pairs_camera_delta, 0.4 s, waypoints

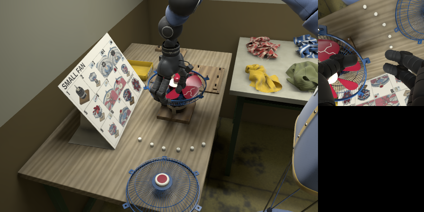R 47 -37 987, 5 79 61, -67 48 -57, 53, tips 0 -38 161, 15 37 163, -15 37 163. Base. Camera 782, -4 -78 -62

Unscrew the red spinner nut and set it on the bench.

position x=+21 y=-81 z=+88 rotation rx=+1.8 ry=+26.0 rz=+20.2 grip=-1 thumb thumb_x=+0 thumb_y=+0 thumb_z=+0 index index_x=+0 index_y=+0 index_z=+0 middle middle_x=+0 middle_y=+0 middle_z=+0 | base forward=+0 left=+0 turn_left=+0.0
